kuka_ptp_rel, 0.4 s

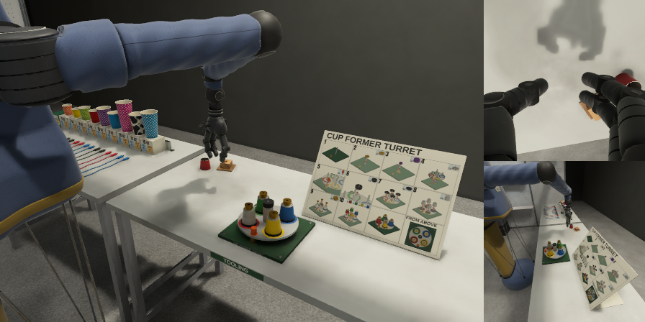R joints 95 21 -114 89 -68 5 86, 817 -69 131, -1 0 -100, 31 95 0, 48, tips 0 -36 177, 15 35 178, -15 35 178. Torso joints 830. Base. Camera -248 -944 710, 75 53 -40, 57 -82 -2

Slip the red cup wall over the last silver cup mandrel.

PTP_REL {A1 -1.36, A2 -10.50, A3 -1.93, A4 -13.34, A5 1.17, A6 4.64, A7 -15.66}
SET_torso({t1 5.2})
